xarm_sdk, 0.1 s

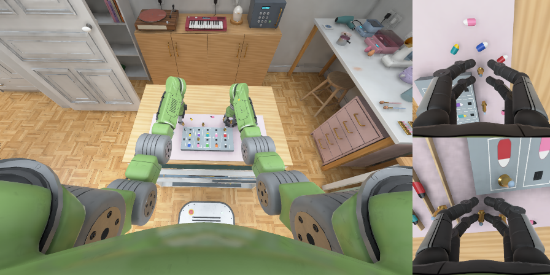R 618 -142 36, 0 -1 -100, 10 100 -1, 8, tips 18 -12 146, 18 13 146, -18 13 147, -18 -13 147. L 617 174 76, 4 11 -99, 99 -13 3, 20, tips 18 18 147, 18 -18 147, -18 -19 146, -18 18 147. Base. Camera 100 2 785, 48 1 -88, 2 -100 0
right.set_servo_cartesian([618.5, -142.1, 36.0, -179.7, 0.0, 174.3])
right.set_gripper_position(57)
right.move_thumb(18.4, -11.7, 146.1)
right.move_index(18.4, 12.7, 146.3)
right.move_middle(-18.4, 12.7, 147.1)
right.move_ring(-18.4, -13.0, 146.9)
left.set_servo_cartesian([616.9, 173.9, 75.8, 178.4, -6.5, 82.5])
left.set_gripper_position(138)
left.move_thumb(18.4, 18.2, 146.9)
left.move_index(18.4, -18.3, 146.8)
left.move_middle(-18.4, -18.6, 146.4)
left.move_ring(-18.4, 17.7, 146.9)
base.move(0.0, 0.0, 0.0)

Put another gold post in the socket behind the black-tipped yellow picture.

right.set_servo_cartesian([618.8, -142.2, 37.4, -179.7, 0.0, 174.6])
right.set_gripper_position(11)
right.move_thumb(18.4, -7.8, 146.6)
right.move_index(18.4, 8.7, 146.8)
right.move_middle(-18.4, 12.3, 146.6)
right.move_ring(-18.4, -13.0, 145.9)
left.set_servo_cartesian([621.4, 172.2, 47.3, 179.9, -8.0, 71.4])
left.set_gripper_position(135)
left.move_thumb(18.4, 17.4, 146.9)
left.move_index(18.4, -18.4, 146.8)
left.move_middle(-18.4, -18.7, 146.4)
left.move_ring(-18.4, 18.4, 146.8)
base.move(0.0, 0.2, 0.0)
